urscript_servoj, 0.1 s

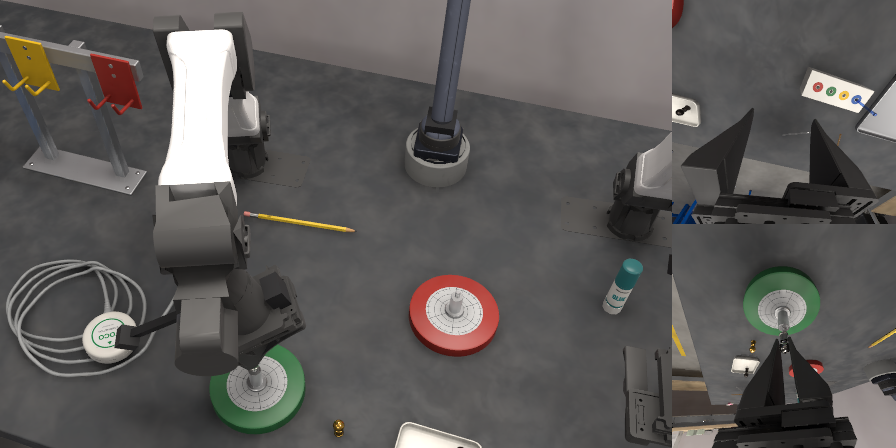R joints 17 33 69 83 71 -103, 444 -169 86, -17 30 -94, -87 -49 0, 13. L joints 0 26 75 80 88 0, 397 295 111, -3 -3 -100, 0 100 -3, 75. Camera 814 34 827, -62 -15 -77, -22 97 -2
servoj([0.2886, 0.5762, 1.1997, 1.4480, 1.2312, -1.8060]) # right
rq_move(212) # right
servoj([0.0001, 0.4521, 1.3124, 1.4047, 1.5404, 0.0030]) # left
rq_move(0) # left

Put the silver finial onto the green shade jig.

servoj([0.2868, 0.5762, 1.2103, 1.4438, 1.2300, -1.8061]) # right
rq_move(220) # right
